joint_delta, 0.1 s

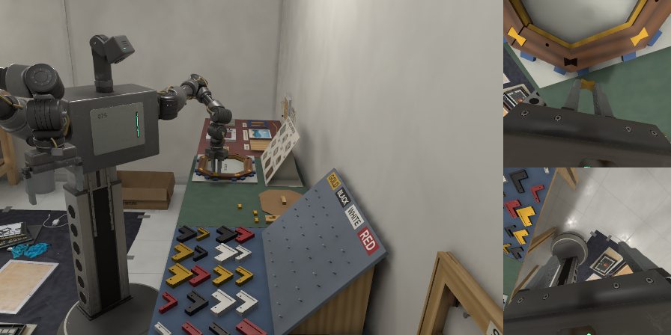R joints 147 45 -132 113 -78 34 147, 450 -374 1172, 0 0 -100, 0 -100 0, 110. L joints 82 124 -113 135 -65 -17 18, 89 545 871, 0 0 -100, 98 21 0, 23. Torso joints 757. Base. Camera 1445 -761 1643, -61 70 -37, 74 67 5

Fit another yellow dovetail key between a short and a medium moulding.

R497499500499502498501500 L495558483462526515476496 B500500500
